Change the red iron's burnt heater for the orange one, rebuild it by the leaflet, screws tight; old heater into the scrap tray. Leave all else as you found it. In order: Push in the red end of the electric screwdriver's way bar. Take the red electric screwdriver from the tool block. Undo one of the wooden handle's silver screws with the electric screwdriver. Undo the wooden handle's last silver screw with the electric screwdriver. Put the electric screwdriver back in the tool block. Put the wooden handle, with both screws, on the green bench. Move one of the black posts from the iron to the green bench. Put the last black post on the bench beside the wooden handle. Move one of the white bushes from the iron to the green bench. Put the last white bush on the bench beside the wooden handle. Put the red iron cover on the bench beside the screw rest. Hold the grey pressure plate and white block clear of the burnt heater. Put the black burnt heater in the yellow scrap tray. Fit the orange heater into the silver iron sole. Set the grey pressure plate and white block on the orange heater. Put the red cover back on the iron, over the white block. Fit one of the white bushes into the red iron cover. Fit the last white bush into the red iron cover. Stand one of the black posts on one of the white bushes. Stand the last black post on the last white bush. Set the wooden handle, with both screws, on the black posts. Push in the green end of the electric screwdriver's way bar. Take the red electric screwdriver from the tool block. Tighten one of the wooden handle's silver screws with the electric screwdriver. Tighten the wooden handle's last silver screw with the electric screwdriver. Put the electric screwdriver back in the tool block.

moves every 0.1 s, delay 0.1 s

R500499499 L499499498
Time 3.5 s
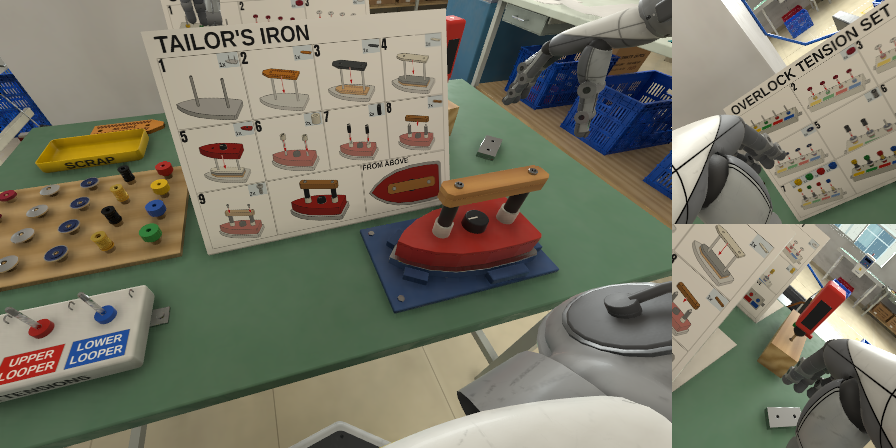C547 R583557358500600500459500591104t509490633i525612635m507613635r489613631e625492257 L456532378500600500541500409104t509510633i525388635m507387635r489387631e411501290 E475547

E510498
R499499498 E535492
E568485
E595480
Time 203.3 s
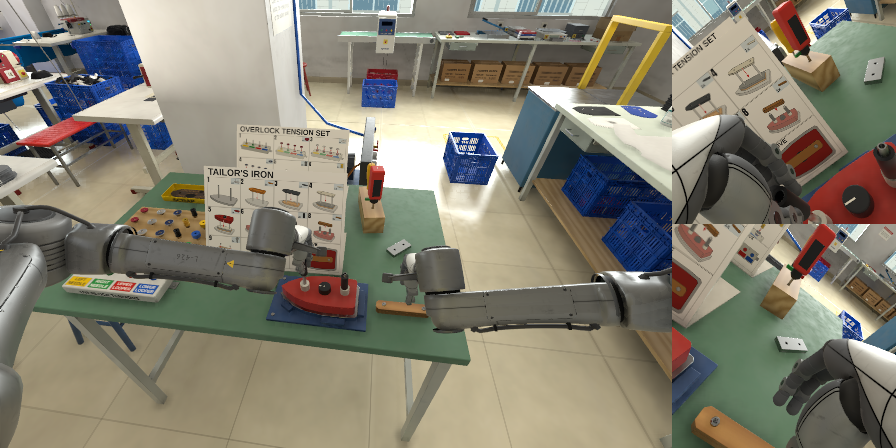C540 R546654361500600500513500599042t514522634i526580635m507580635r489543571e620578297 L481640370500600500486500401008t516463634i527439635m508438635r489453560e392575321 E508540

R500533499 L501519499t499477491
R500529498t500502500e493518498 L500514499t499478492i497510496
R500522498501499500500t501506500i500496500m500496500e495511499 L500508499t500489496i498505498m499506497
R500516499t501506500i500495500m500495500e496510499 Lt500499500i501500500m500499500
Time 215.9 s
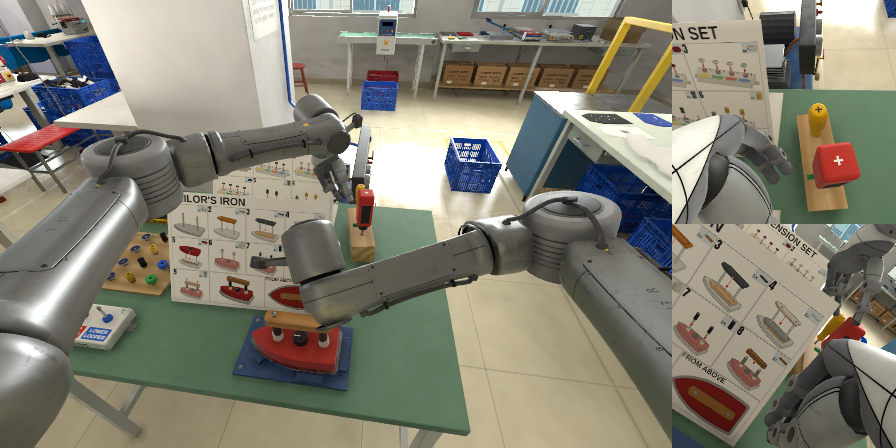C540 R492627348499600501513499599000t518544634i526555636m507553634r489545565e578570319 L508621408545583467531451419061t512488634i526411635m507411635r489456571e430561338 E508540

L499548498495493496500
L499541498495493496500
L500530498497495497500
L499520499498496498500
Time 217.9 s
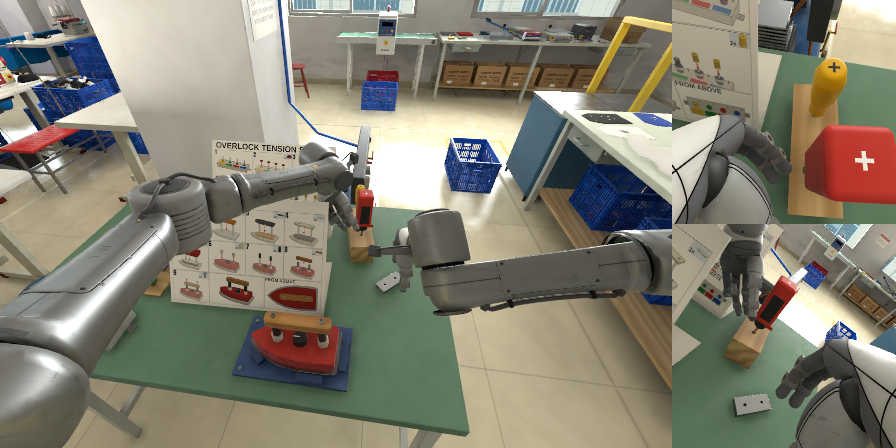C540 R542626354499600500514500599062t512512634i526590635m507590635r489543571e623563298 L510639409554577466536443427066t512490634i526408635m507408635r489456571e435573337 E508540

R549497505e531488471 L490466498503503502500e491480503
R550498505e528487471 L497457498503505503500i500498500e498475504
R551498505e526488471 L501450498504506503500e500471504
R549498504500501499500e522491472 L501447498504506504500
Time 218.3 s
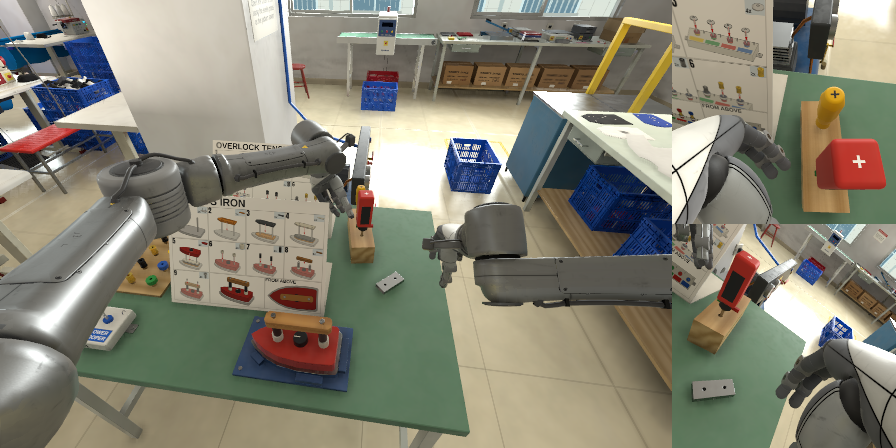C540 R561625356499600500514500599062t512512634i526590635m507590635r489543571e633559288 L508625409549580467534447422074t511494634i526404635m507403635r489456571e430566338 E508540

R544497504e518491475 L500445499504506504500
R537498504e514491481 L499445498504506504500
R527498503 L496450497504506504500
R518497501 L492453495505506503500
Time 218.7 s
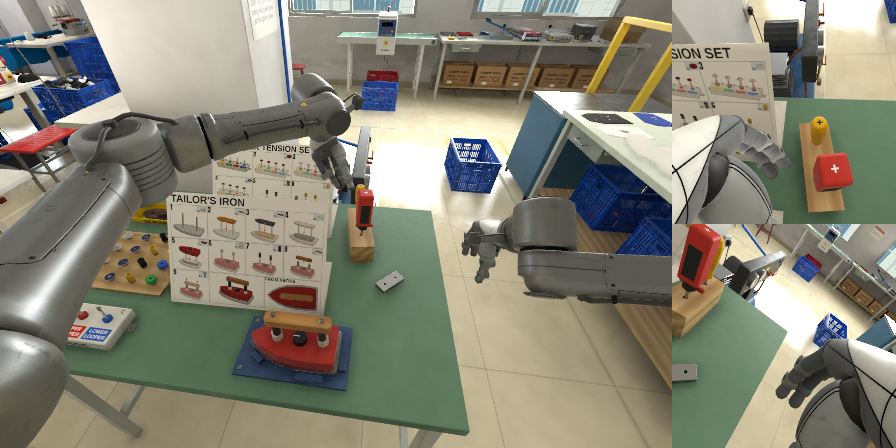C540 R580624358500600500514500599062t512512634i526590635m507590635r489543571e642553275 L507599409541586469529456415074t511494634i526404635m507403635r489456571e429549338 E508540

R508499500 L484463491505506503500
L475472488504507504500
R498499499 L465483484504506504500
L458491480504506503500
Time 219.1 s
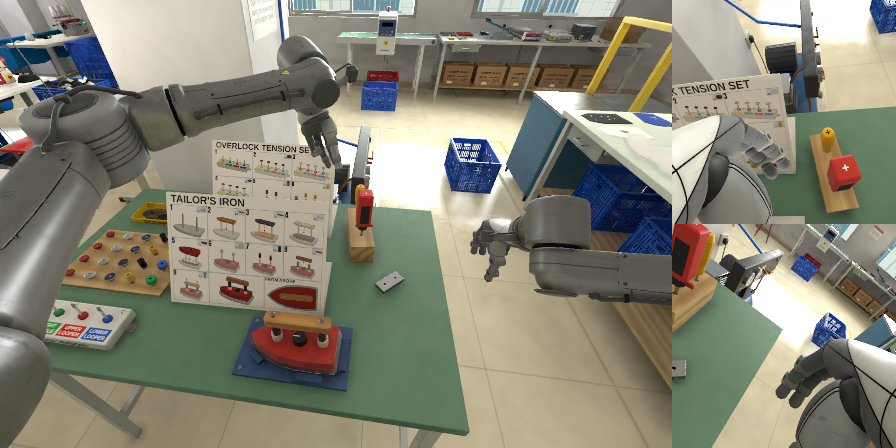C540 R583625358500600500515500599062t512512634i526590635m507590635r489543571e643553273 L497587404533590473524464410074t511494634i526404635m507403635r489456571e417542335 E508540

L453497478504506503500
L451499477504507504500e456496481
L452500476504507504500e456494477
L452499477504506503500
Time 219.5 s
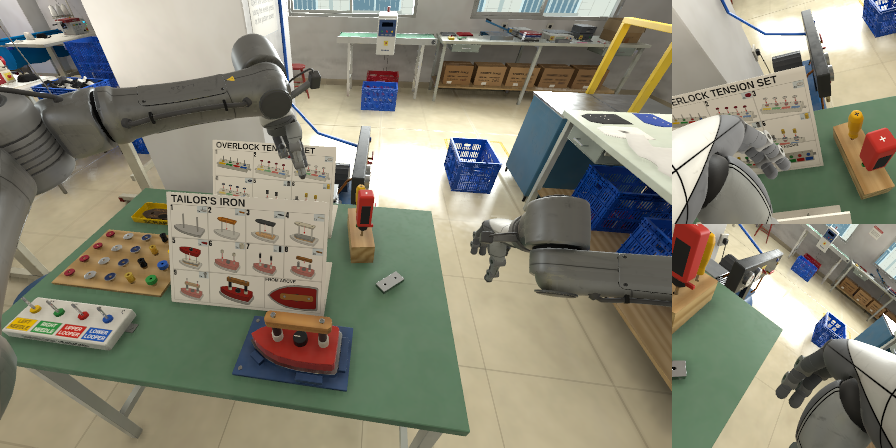C540 R583625358500600500515500599062t512512634i526590635m507590635r489543571e644553273 L480587396526594477518471406074t511494634i526404635m507403635r489456571e402541329 E508540

L451499477504506504500
L451500477504506504500
L451500477504506504500
L452500477504506504500
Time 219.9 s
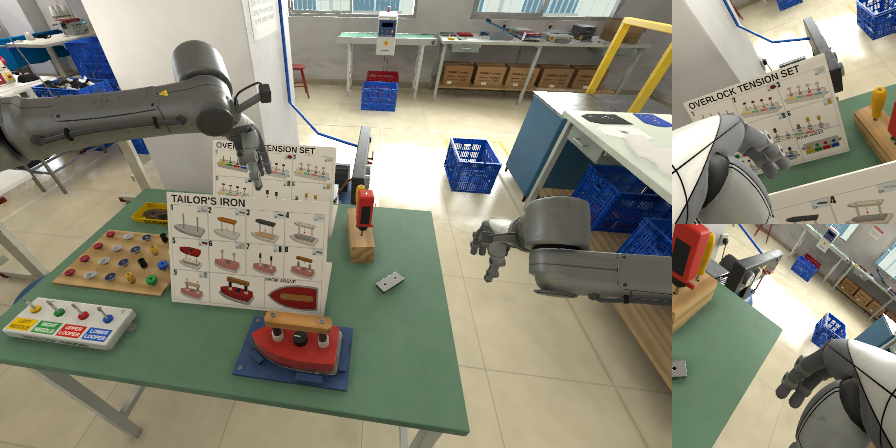C540 R583625358500600500515500599062t512512634i526590635m507590635r489543571e644553273 L458586387519596482511480403074t511494634i526404635m507403635r489456571e383539316 E508540

L453503477503506504500
L456507478503506503500
L461514480504506503500
L465522482505506504500
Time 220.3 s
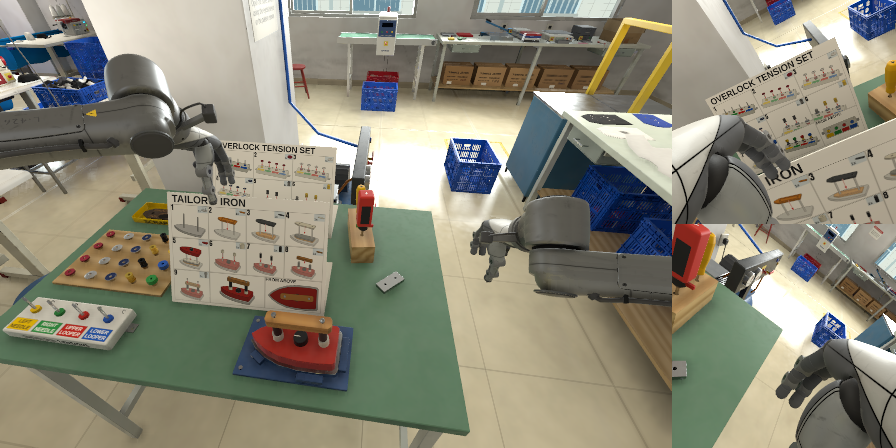C540 R583625358500600500515500599062t512512634i526590635m507590635r489543571e644553273 L439589379513598487503486401074t511494634i526404635m507403635r489456571e368537300 E508540

L470531485505506504500
L474539487504506504500e487505479
L476543488504506504500
L478544488505505503500
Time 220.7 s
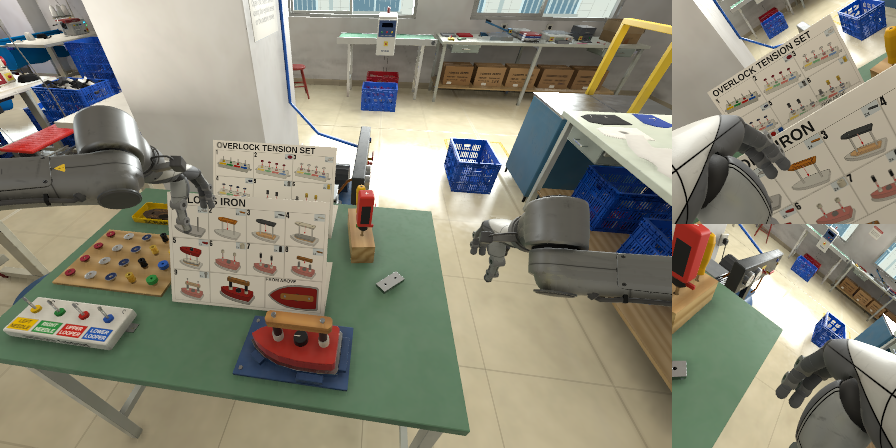C540 R583625359500600500515500599062t512512634i526590635m507590635r489543571e644553274 L424606373505600494493494400074t511494634i526404635m507403635r489456571e359539286 E508540

L481542488505505503500
L483537489504505503500
L487527492503503502500
L491518494502502501500
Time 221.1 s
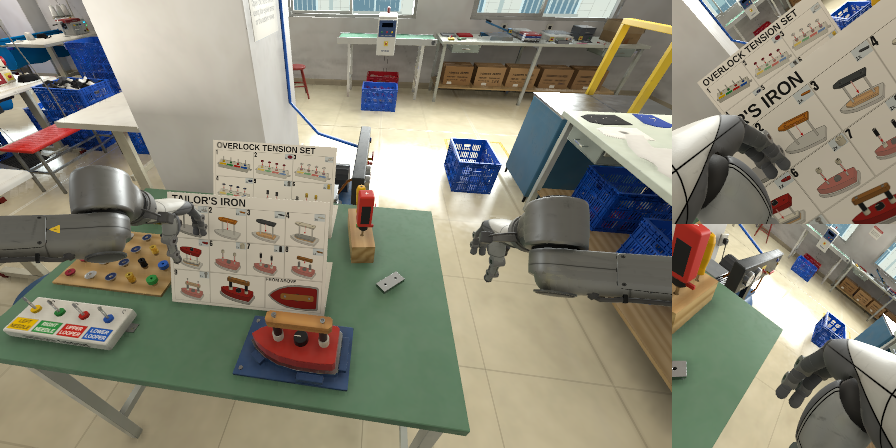C540 R583625359500600500515500599062t512512634i526590635m507590635r489543571e644553274 L417622369500600500486500401074t511494634i526404635m507403635r489456571e356544281 E508540

L496509496
R501499499
hold
hold
hold
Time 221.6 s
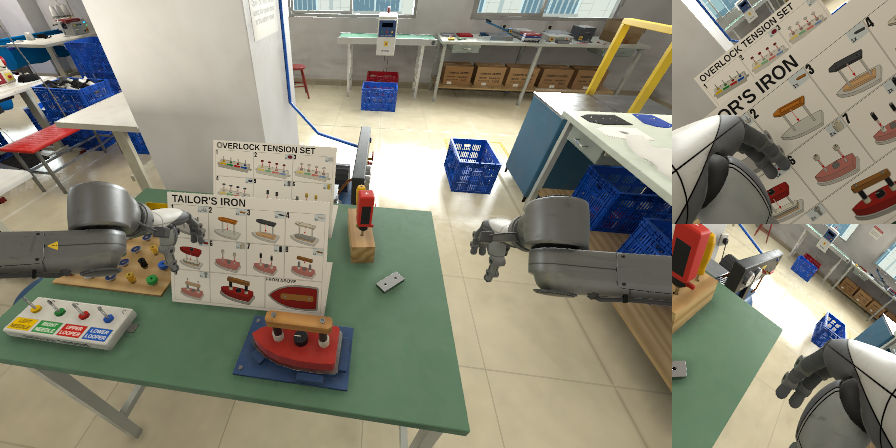C540 R583625359500600500515500599062t512512634i526590635m507590635r489543571e644553274 L415625368500600500485500401074t511494634i526404635m507403635r489456571e355545280 E508540

hold
L500499500
hold
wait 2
R493498507500499500500
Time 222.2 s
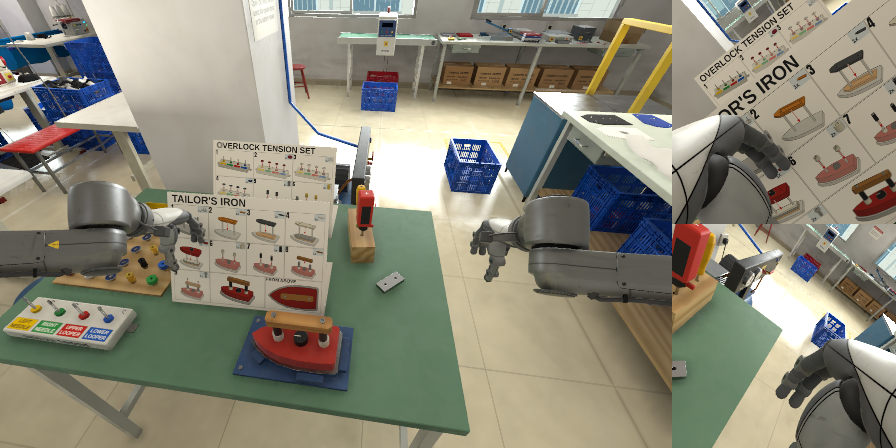C540 R583625359500600500515500599062t512512634i526590635m507590635r489543571e644553274 L415625369500600500485500401074t511494634i526404635m507403635r489456571e355545280 E508540

R486496517500498500500
R478495527500497500500
R472494534500497501500 L500499500
R468493539501497501500
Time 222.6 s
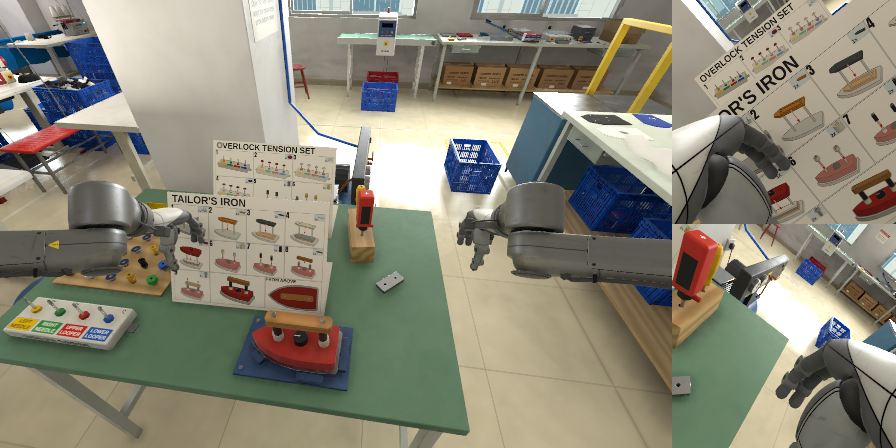C540 R574623370499600499511501599062t512512634i526590635m507590635r489543571e637554285 L415625369500600500485500401074t511494634i526404635m507403635r489456571e355545280 E508540

R467492540501496500500e467501538
R466491540501496500500e464499537 Le501500502
R466492540501496500500e462500535
R467494540501496500500
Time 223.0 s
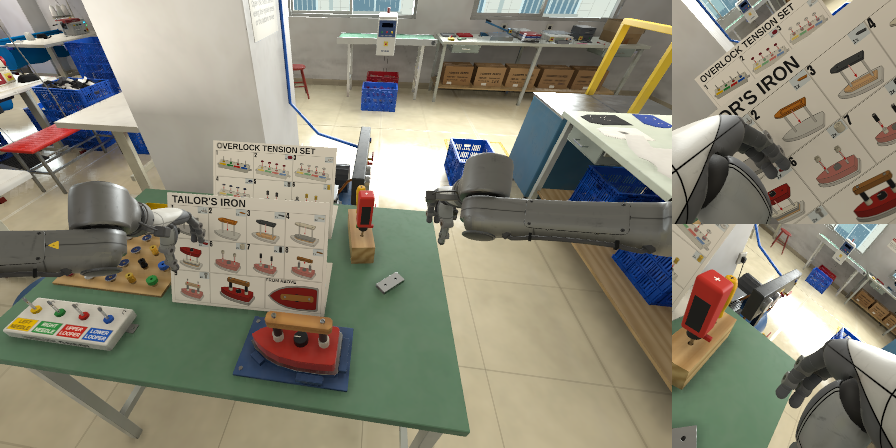C540 R562620386499600499506501600062t512512634i526590635m507590635r489543571e626554296 L415624369500600500485500401074t511494634i526404635m507403635r489456571e355544280 E508540

R467492541501496501500
R467496541501496501500
R468498540502496500500
R470502537502497500500
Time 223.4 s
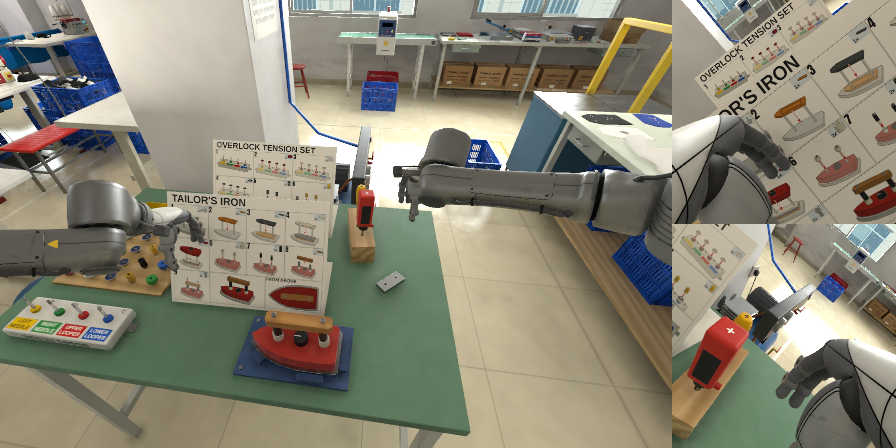C540 R545619406499600498499502600062t512512634i526590635m507590635r489543571e604555312 L415624368500600500485500401074t511494634i526404635m507403635r489456571e356544280 E508540

R474503532502497500500e455506518
R481503524
R488501516501499501500
R495501507501499501500
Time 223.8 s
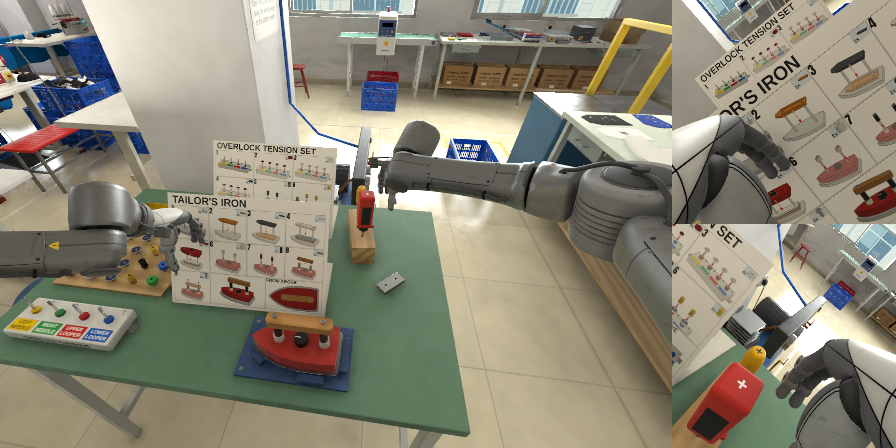C540 R536621418498600498495502600062t512512634i526590635m507590635r489543571e588558318 L416625368500600500485500401074t511494634i526404635m507403635r489456571e356544280 E508540

R500499501
hold
hold
R493504498
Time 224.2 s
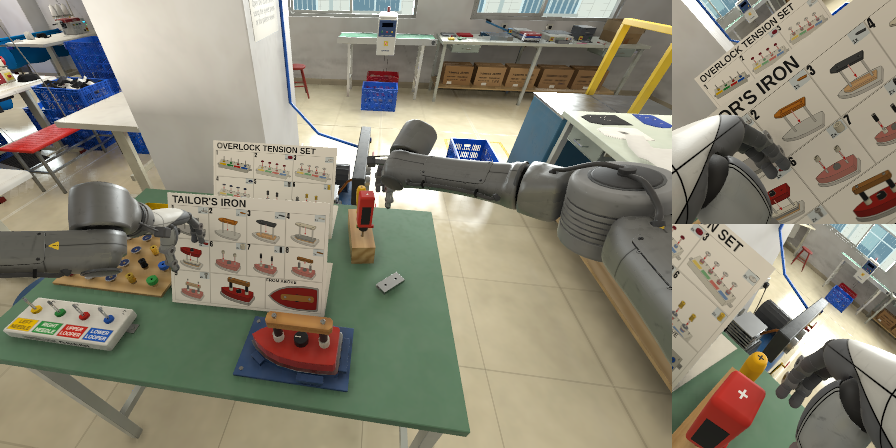C540 R536621418498600499495501600062t512512634i526590635m507590635r489543571e588558318 L416625368500600500485500401074t511494634i526404635m507403635r489456571e356544280 E508540

R484508498
R478511497500501500500
R477512496t500503500i500498500m500498500
R480509496t501506500i500495500m500495500
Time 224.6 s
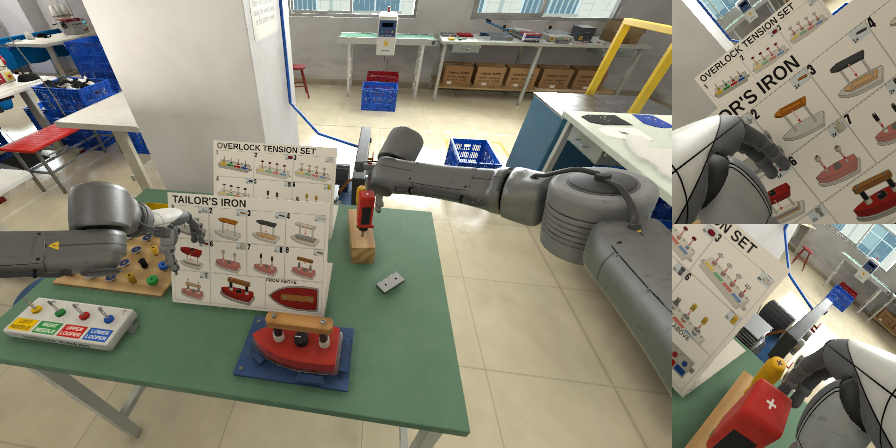C540 R529625418498600499495501600061t512512634i526590635m507590635r489543571e583561319 L415625368500600500485500401074t511494634i526404635m507403635r489456571e356544280 E508540

R486505497i500495500
R493502498t501504500i500495500m500495500
Rt501503500i500495500m500495500
Rt501503500i500495500m500495500
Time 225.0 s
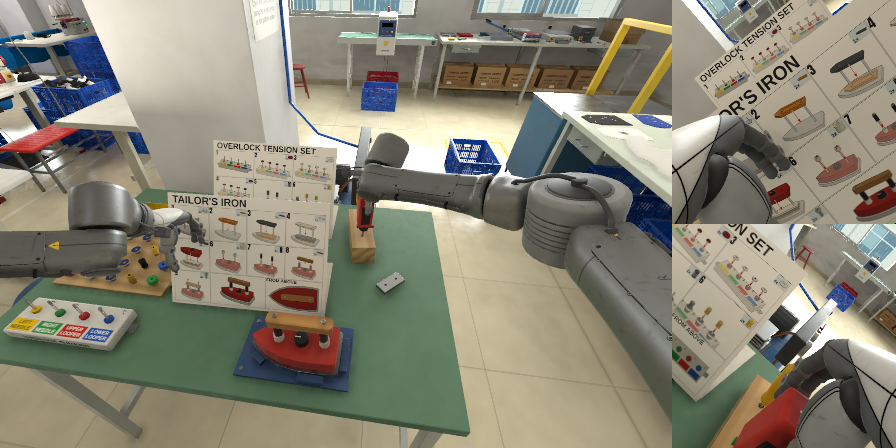C540 R523628418498600499495501600048t513519634i526582635m507582635r489543571e578563320 L416625368500600500485500401074t511494634i526404635m507403635r489456571e356544280 E508540

Rt500503500i500495500m500495500
Rt500503500i500495500m500495500
Rt500503500i500495500m500495500
Rt500499500i500495500m500495500
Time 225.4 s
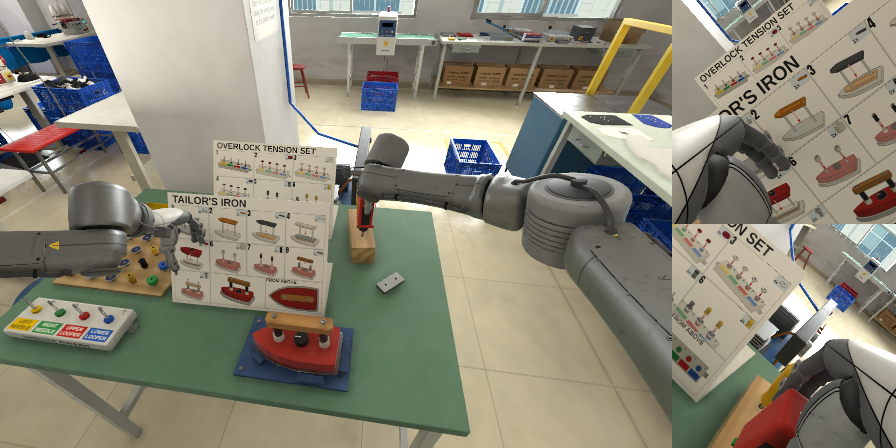C540 R523628418498600499495501600040t514521634i526577635m507577635r489543571e578563320 L416625368500600500485500401074t511494634i526404635m507403635r489456571e356544280 E508540

Rt500508499i499497499m500497499
Rt502527494i498490497m500490496r500500497
Rt505543485i498482494m499483493
Rt505545482i498479493m499480491r500500497
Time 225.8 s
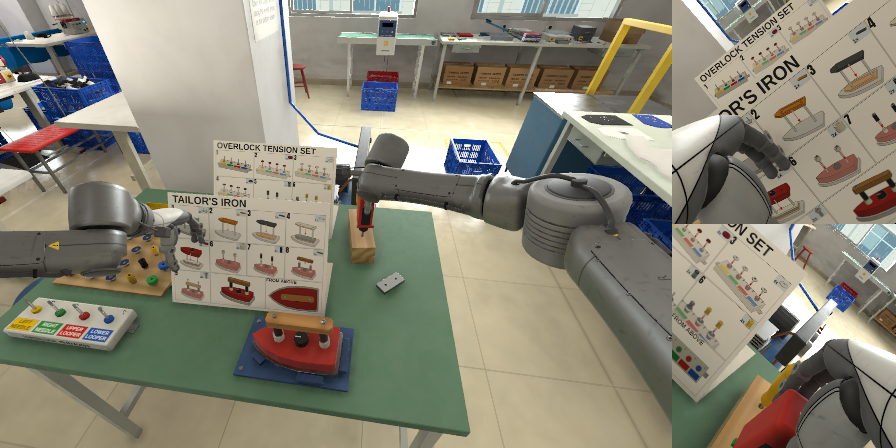C540 R523628418498600499495501600036t514523634i526576635m507576635r489543569e578563320 L416625368500600500485500401074t511494634i526404635m507403635r489456571e356544280 E508540

R501498498t505545482i497476493m499478491r500500497
Rt505544483r500500497
Rt505544482r500500497
Rt505544482r500501497
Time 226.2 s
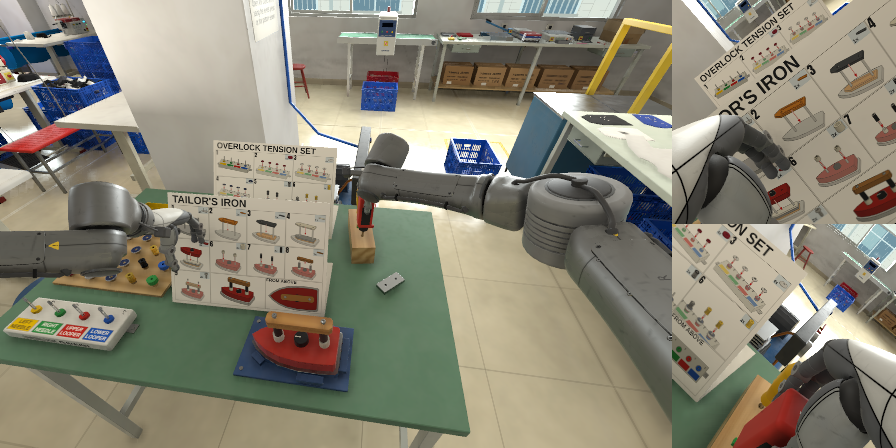C540 R523628418498600499495501600036t514524634i525575635m506575635r489544565e578563320 L416625368500600500485500401074t511494634i526404635m507403635r489456571e356544280 E508540

R501497498t505544482r500501497
R501488498t505544482r500501497
R501477498t505544482r500501498e499486501
R501468498t505544482r500501498e499481501
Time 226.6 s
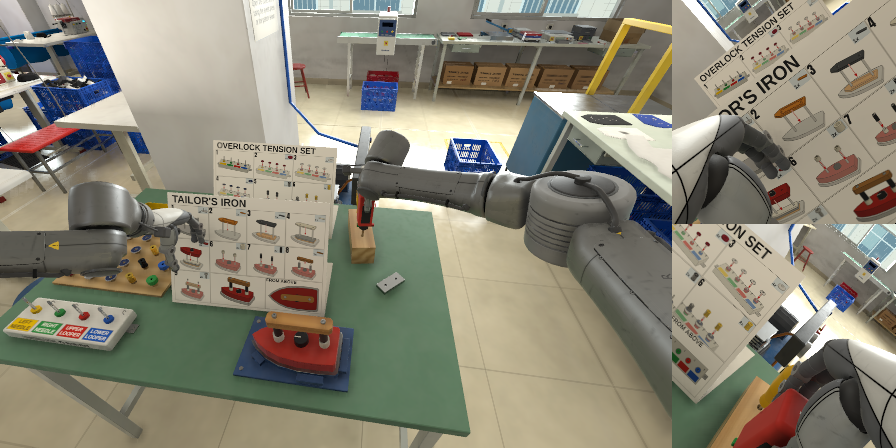C540 R523623417498600499495501600036t514524634i525575636m506575635r489545561e579560320 L416625368500600500485500401074t511494634i526404635m507403635r489456571e356544279 E508540

R501463498t504544482r500501499e498479501
R501461497t504544482r500501499 L501499498
R500463495500501500500t504544482
R497465487t504544482
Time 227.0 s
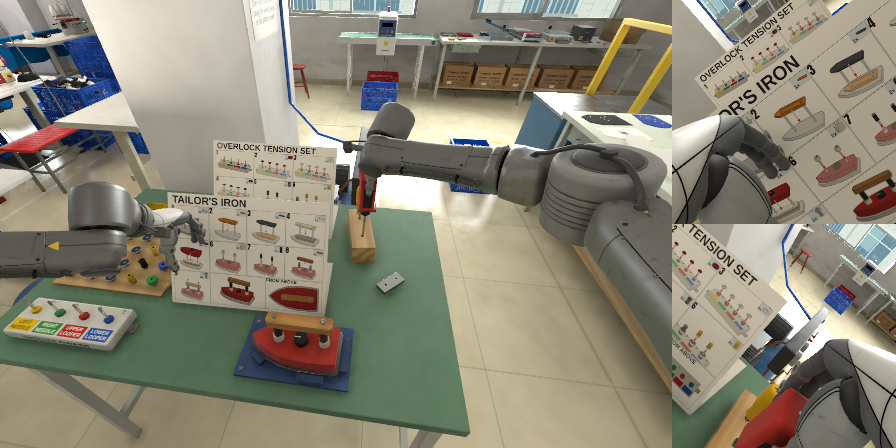C540 R523608417498600500496500600036t514524634i525575636m506575635r489546560e581551320 L416625368500600500485500401074t511494634i526404635m507403635r489456571e356544279 E508540

R494466478500501500500t504544482
R491465469500501500500t504544482e511478496
R489464463499502500500t504544482e510476495
R487463460499502500500t504544482e508476495
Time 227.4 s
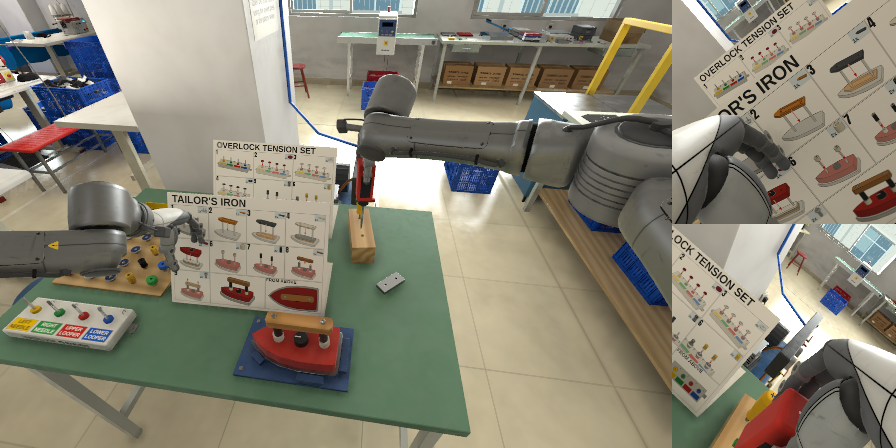C540 R519594405498600500498500600036t514524634i525575636m506575635r489546560e587541318 L416625368500600500485500401074t511494634i526404635m507403635r489456571e356544279 E508540

R487463460499502499500t504544482e505476495
R487464461t504544482e503476495
R487464461499501500500t504544482e501476495
R487464461499502500500t504544482e500475494
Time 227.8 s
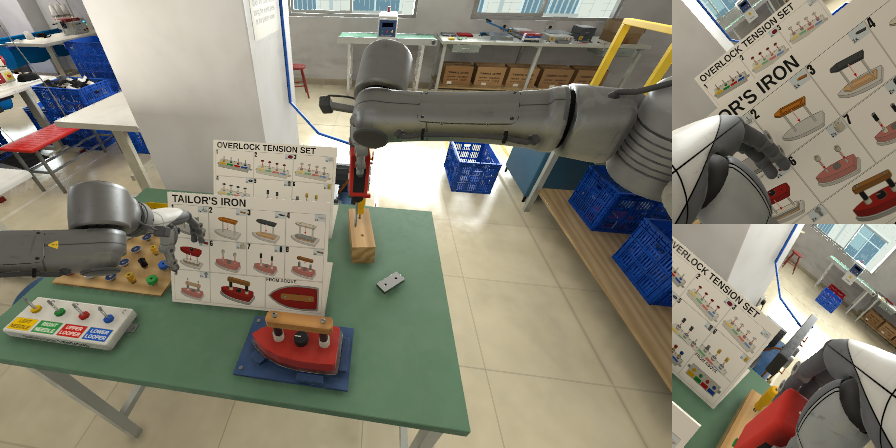C540 R514581391498600500500500600036t514524634i525575636m506575635r489546560e590534316 L416625368500600500485500401074t511494634i526404635m507403635r489456571e356544279 E508540

R487465460499502499500t504544482e497475494
R485466459499502499500t503544482e494476495
R484470459499502500500t503544482e492479496
R481477458499502500500t503544482e489481497
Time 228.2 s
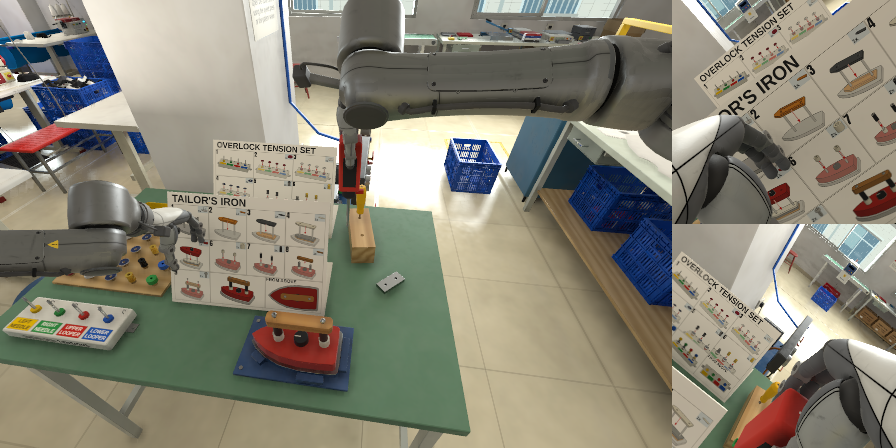C540 R506565373498600501504499600036t514524634i525575636m506575635r489546560e590520313 L416625368500600500485500401074t511494634i526404635m507403635r489456571e356544280 E508540

R479484457t503544482e485482498
R475490456499502499500t503544482
R473494455t503544482
R472497454499502499500t503544482
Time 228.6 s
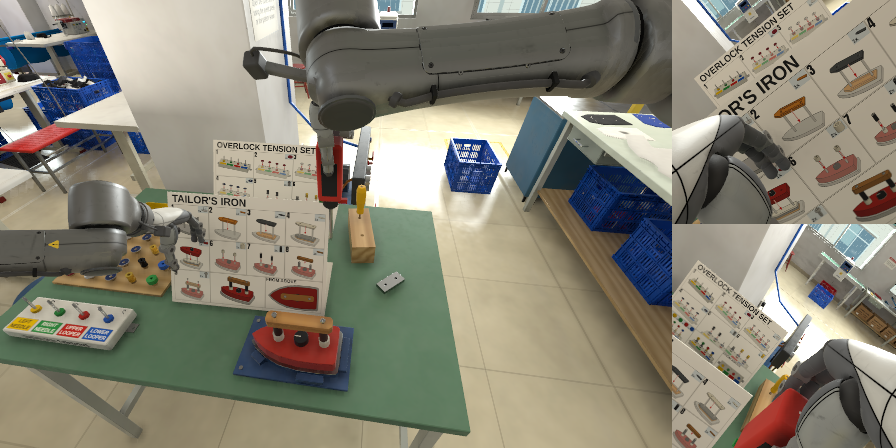C540 R495561354499600501507500600036t514524634i525575636m506575635r489546560e583513312 L416625368500600500485500401074t511494634i526404635m507403635r489456571e356544280 E508540

R472499454t503544482
R472501456500502500500t503544482
R473505461500502500500t503544482
R475513470499502500500t503544482
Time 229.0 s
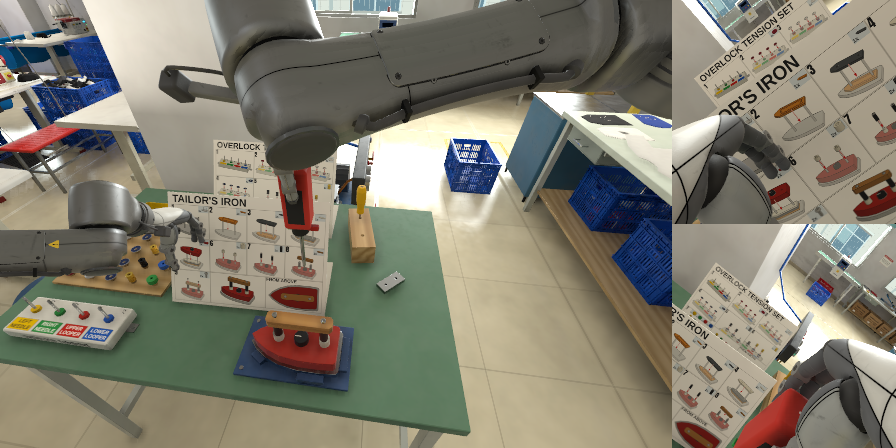C540 R485561339499600501509499600036t514524634i525575636m506575635r489546560e575510313 L416625369500600500485500401074t511494634i526404635m507403635r489456571e356544280 E508540

R477521479499502500500t503544482e469505505
R480531491t502544482e472513507
R482538500500501500500t502544482e475521509
R485539505500502500500t502544482e478524509
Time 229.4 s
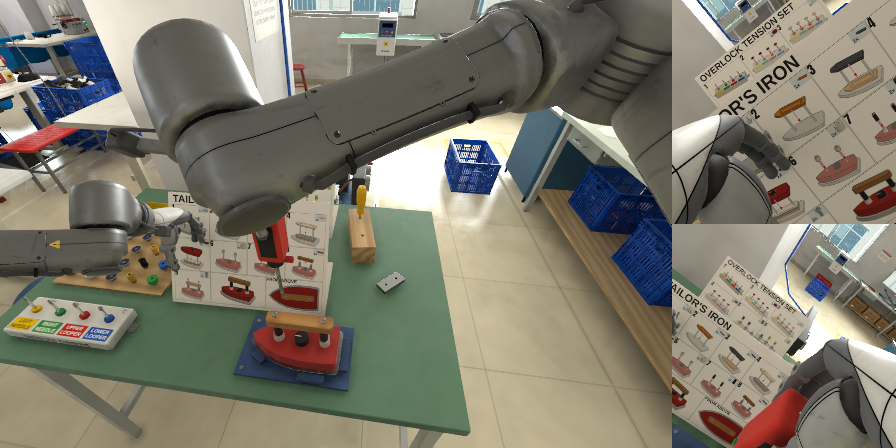C540 R474575333500600500512500599036t514524634i525575636m506575635r489546560e560514316 L416625369500600500485500401074t511494634i526404635m507403635r489456571e356544280 E508540

R487536506t502544482
R491528505500501500500t502544482
R495518503t502544482
R498508501t502544482
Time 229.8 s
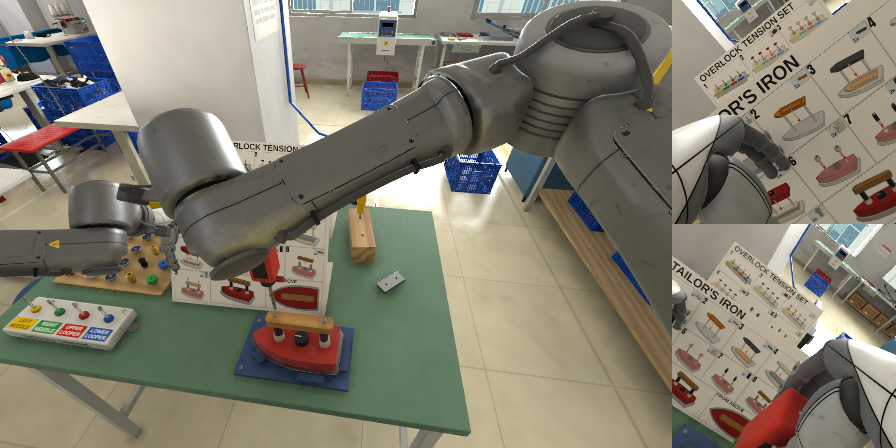C540 R469587335501600500514500599036t514524634i525575636m506575635r489546560e554521318 L416625368500600500485500401074t511494634i526404635m507403635r489456571e356544280 E508540

Rt502544482
Rt502544482
Rt502544482i498477492
Rt502544482
R500501499t502544482
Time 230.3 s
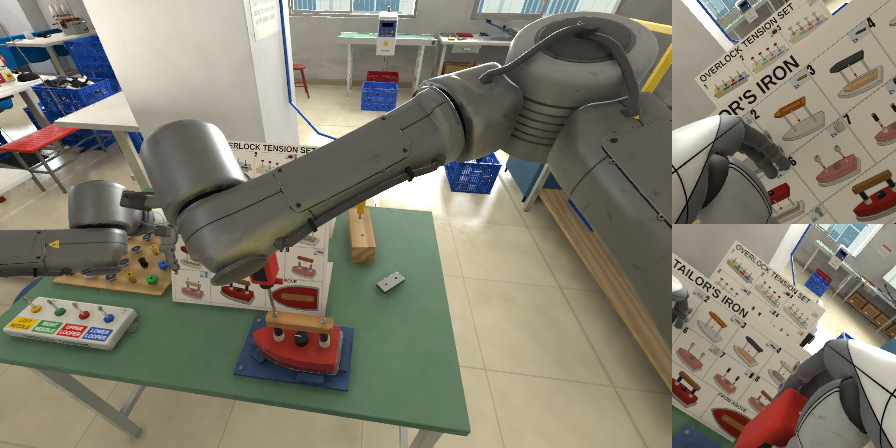C540 R469589336500600500514500599036t514524634i525575636m506575635r489546560e553523318 L416625369500600500485500401074t511494634i526404635m507403635r489456571e356544280 E508540

R499504499t502544482
R500506499t502544482
R501507499t502544482
R501507499t501544482
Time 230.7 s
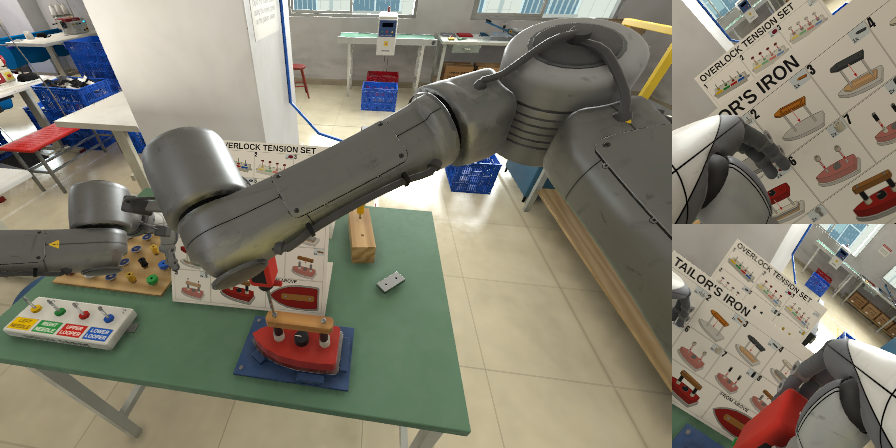C540 R468591336500600500514500599036t514524634i526575635m507575635r489546560e553524319 L416625369500600500485500401074t511494634i526404635m507403635r489456571e356544280 E508540

R501506498t501544482
R502507498t501544482
R502506499t501544482
R501504500t501544482
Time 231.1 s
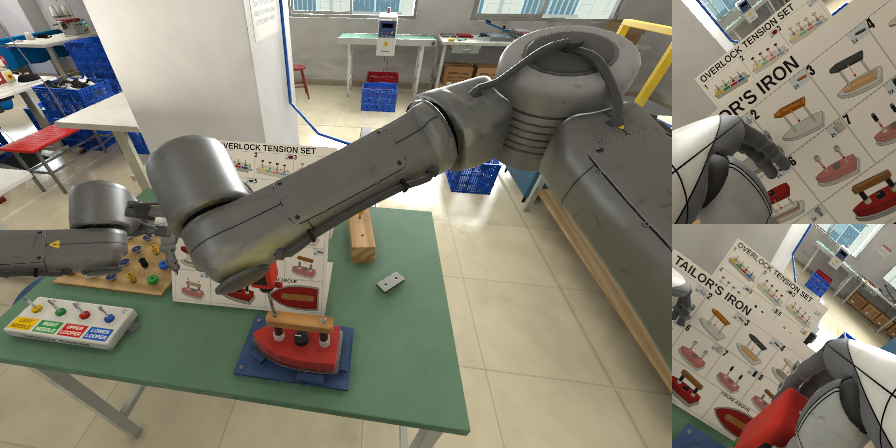C540 R468592336500600501514499599035t514523634i526575635m507575635r489546560e553526320 L416625369500600500485500401074t511494634i526404635m507403635r489456571e356544281 E508540

Rt501544482i497478493
Rt501544482
Rt501544482
Rt501544482
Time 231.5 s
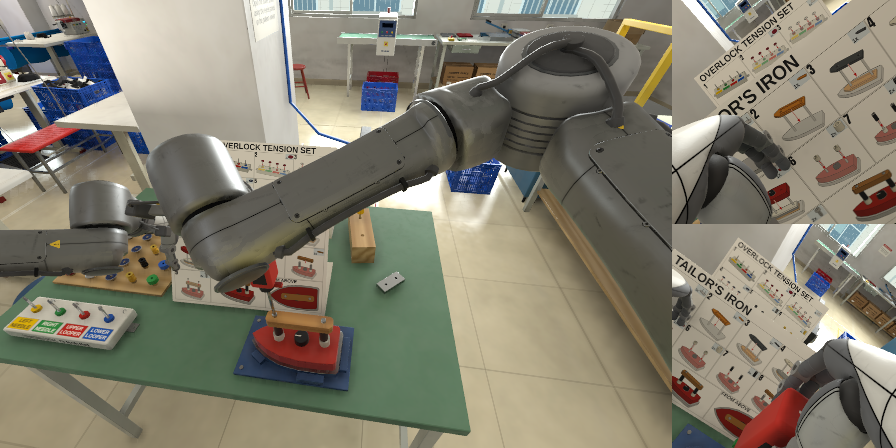C540 R468592336500600500514500599035t514523634i526575635m507575635r489546560e553526319 L416625369500600500485500401074t511494634i526404635m507403635r489456571e356544280 E508540

Rt501544482
Rt501544482
R502503498t501544482
Rt501544482
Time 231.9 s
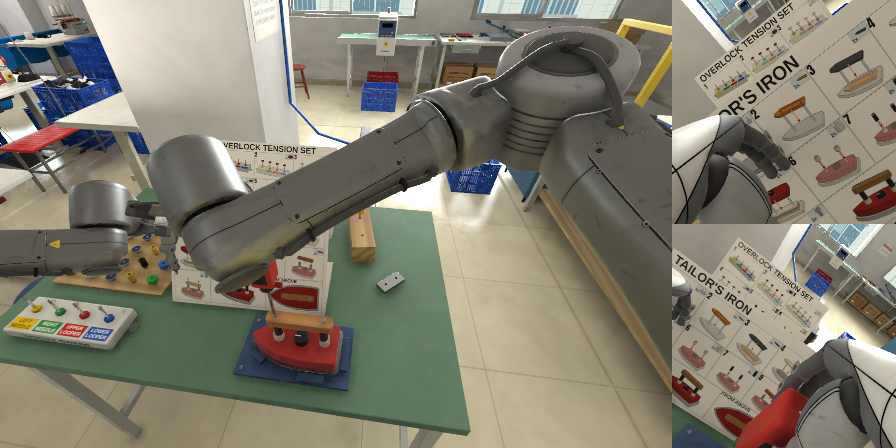C540 R468592336500600500514500599035t514523634i526575635m507575635r489546560e553526320 L416625369500600500485500401074t511494634i526404635m507403635r489456571e356544280 E508540

R502504498t501544482
Rt501544482
Rt501544482
Rt501544482
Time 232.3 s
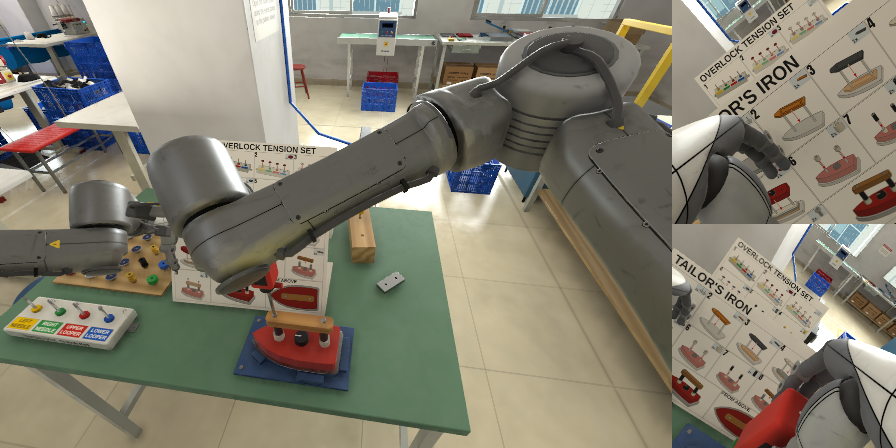C540 R468592336500600500514500599035t514523634i526575635m507575635r489546560e553526320 L416625369500600500485500401074t511494634i526404635m507403635r489456571e356544280 E508540

R501504499t501544482
Rt501544482
R502505498t501544482
Rt501544482
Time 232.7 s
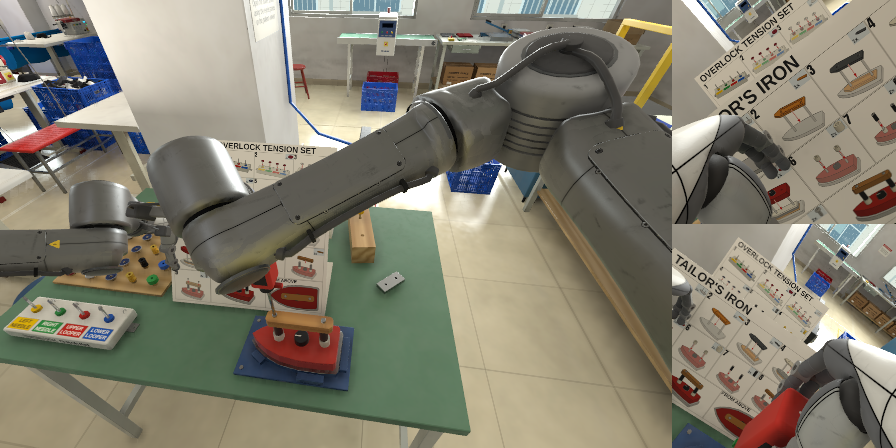C540 R468593336500600500514500599035t514524634i526575635m507575635r489546560e553526320 L416625369500600500485500401074t511494634i526404635m507403635r489456571e356544280 E508540

Rt501544482
R501504499t501544482
R501504499t501544482
Rt501544482
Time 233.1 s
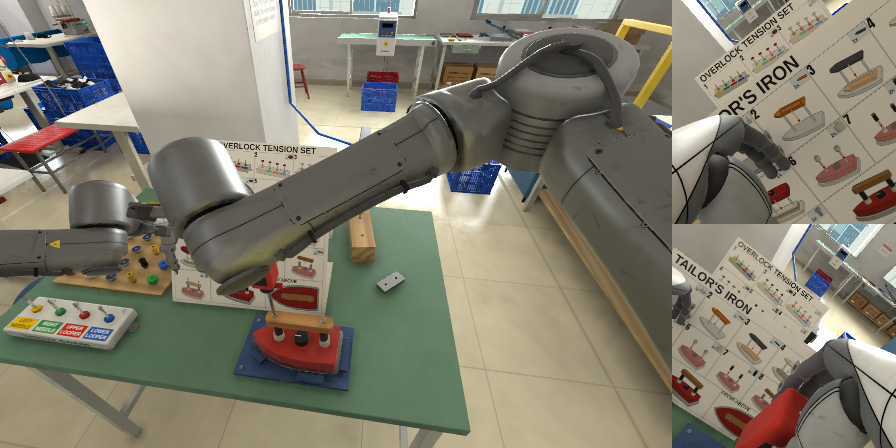C540 R468593336500600500514500599035t514523634i526575635m507575635r489546560e553526320 L416625369500600500485500401074t511494634i526404635m507403635r489456571e356544281 E508540

Rt501544482
R502504498t501544482m499479492
Rt501544482
R502505499t500544482
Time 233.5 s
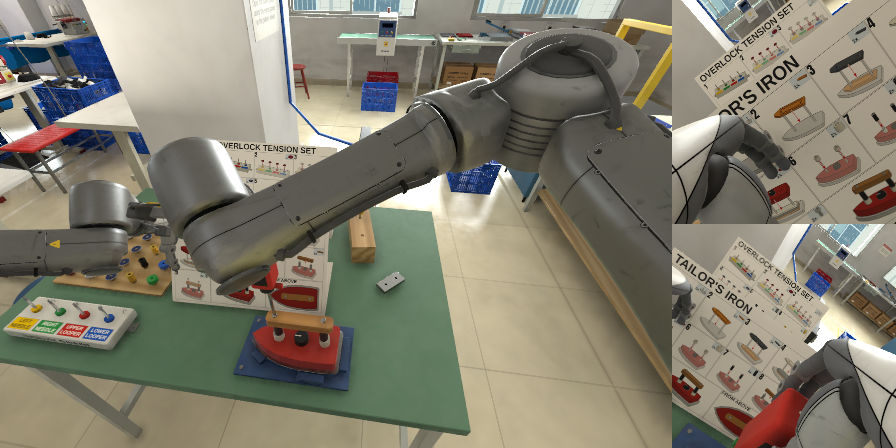C540 R468593336500600500514500599035t514524634i526575635m506575635r489546560e553526320 L416625369500600500485500401074t511494634i526404635m507403635r489456571e356544280 E508540

Rt500544482
R501504498t500544482
Rt500544482
Rt500544482
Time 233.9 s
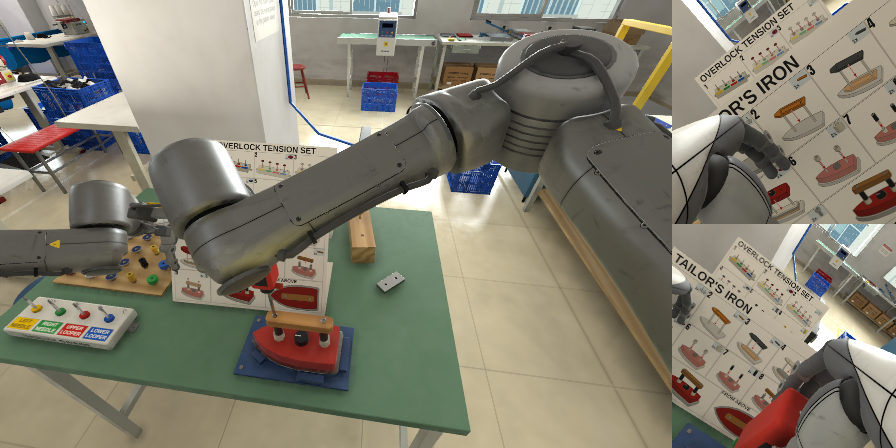C540 R468593336500600500514500599035t514524634i526575635m506575635r489546560e552526320 L416625369500600500485500401074t511494634i526404635m507403635r489456571e356544281 E508540

R502504499t500544482
Rt500544482
Rt500544482
R501504498t500544482
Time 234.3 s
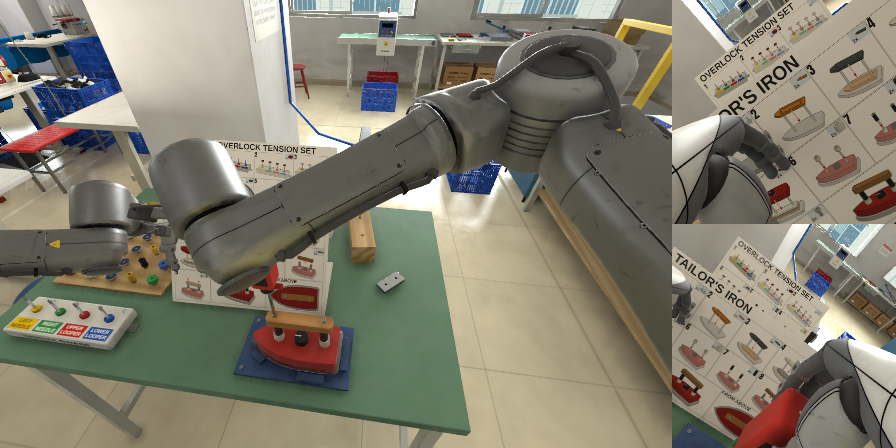C540 R468593336500600500514500599035t514524634i526575635m506575635r489546560e553526320 L416625369500600500485500401074t511494634i526404635m507403635r489456571e356544280 E508540

Rt500544482
Rt500544482
Rt500544482
Rt500544482
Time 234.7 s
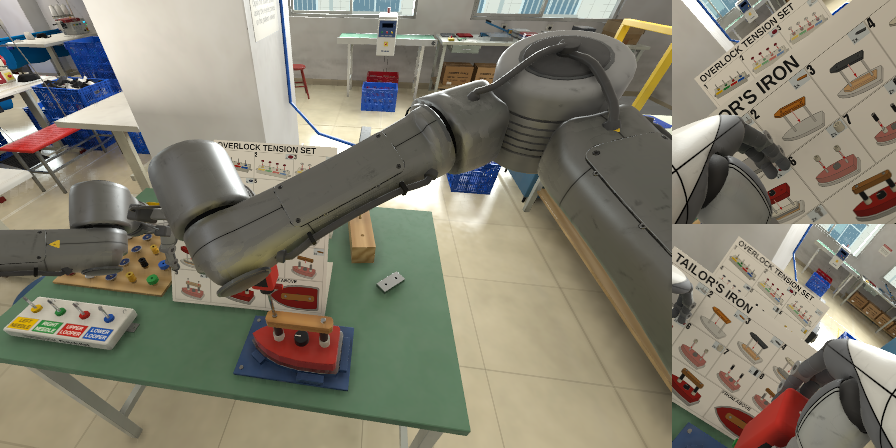C540 R468593336500600500514500599035t514524634i526575635m506575635r489546560e552526320 L416625369500600500485500401074t511494634i526404635m507403635r489456571e356544280 E508540

Rt500544482
Rt500544482
Rt500544482
Rt500544482
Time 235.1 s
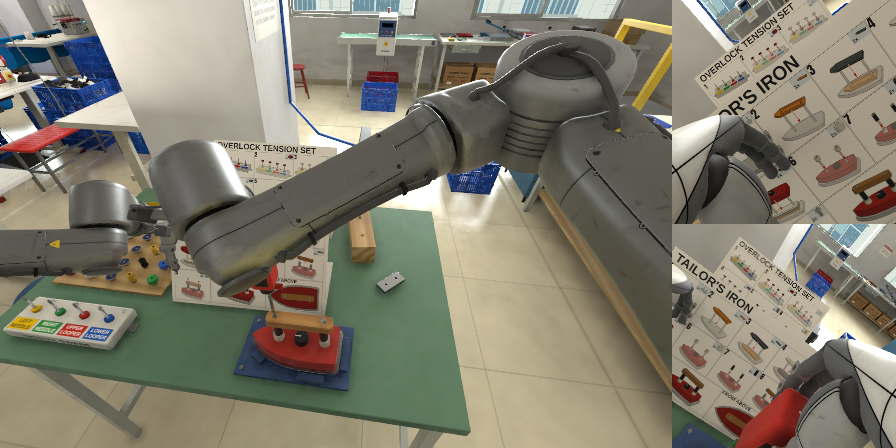C540 R468593336500600500513500599035t514524634i526575635m507576635r489546560e553526320 L416625369500600500485500401074t511494634i526404635m507403635r489456571e356544280 E508540

R502504498t500544482m499478491
Rt500544482
Rt500544482
Rt500544482
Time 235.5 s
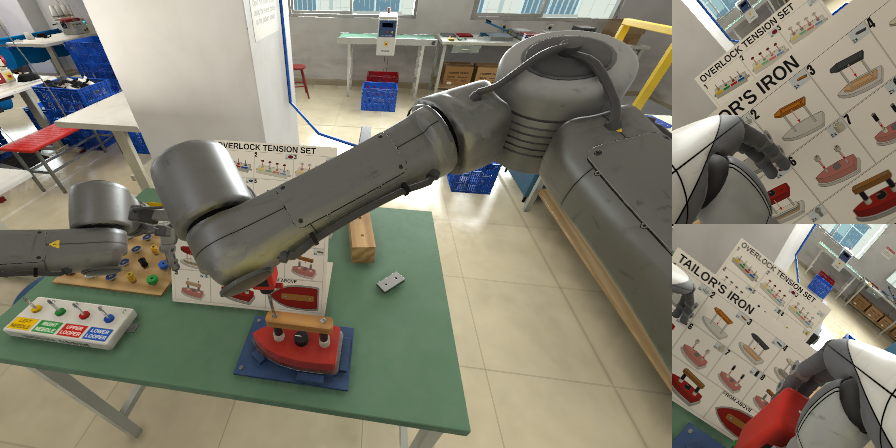C540 R468594336500600500512500599035t514524634i527575635m508576635r489546560e553526320 L416625369500600500485500401074t511494634i526404635m507403635r489456571e356544280 E508540

Rt500544482
Rt500544482
Rt500544482
Rt500544482
R501502498500499500500t500544482
R502501498500496500500t500544482
R502500498500495500500t500544482
